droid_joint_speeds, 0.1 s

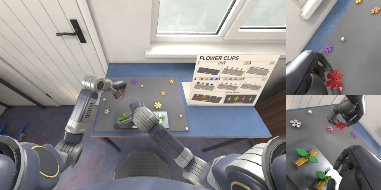R joints -26 5 -26 113 -18 -86 31, 352 41 50, 0 0 -100, 95 31 0, 11, tips 18 28 106, 18 66 108, 6 43 74, -10 41 66, -21 39 60. L joints 42 25 -55 102 29 -78 -9, 496 134 61, 1 0 -100, -87 50 -1, 20, tips 17 -22 107, 17 -69 108, 6 -45 63, -10 -43 56, -22 -42 51. Torso joints 539. Base. Head 0 56. Camera 103 1 628, 56 0 -83, 0 -100 0

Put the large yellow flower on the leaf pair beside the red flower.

[0.31, -0.03, 0.21, 0.22, 0.50, 0.06, -0.87, 0.76, -0.010, -0.070, 0.010, -0.010, 0.070, 0.000, 0.000, 0.000, 0.000, 0.000, 0.000, 0.000, 0.000, 0.000, 0.000, -0.03, -0.68, 0.26, 0.63, -0.46, -0.40, -0.12, 0.95, 0.000, 0.000, 0.000, 0.000, 0.000, 0.000, 0.000, 0.000, 0.000, 0.000, 0.000, 0.000, 0.000, 0.000, 0.000, -0.006, 0.000, 0.000, 0.00, 0.00, 0.00]
